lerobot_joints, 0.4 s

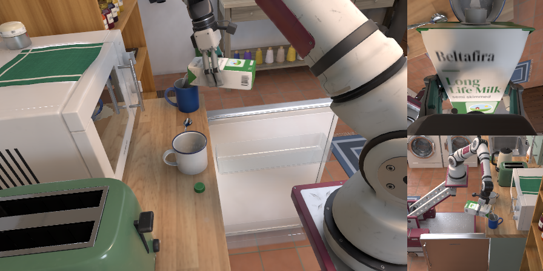R joints 43 46 -37 81 -164 -69 120, 428 -526 1043, -22 8 -97, -34 -94 0, 87. Torso joints 468. Camera 509 240 1421, -2 -78 -62, -99 8 -7
{"j1.pos": 43.1, "j2.pos": 46.1, "j3.pos": -36.8, "j4.pos": 81.3, "j5.pos": -164.2, "j6.pos": -68.6, "j7.pos": 120.4, "grip.pos": 73, "t1.pos": 467.9}

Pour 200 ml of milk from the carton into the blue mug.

{"j1.pos": 43.0, "j2.pos": 46.1, "j3.pos": -36.8, "j4.pos": 81.1, "j5.pos": -164.3, "j6.pos": -68.9, "j7.pos": 120.5, "grip.pos": 63, "t1.pos": 468.0}
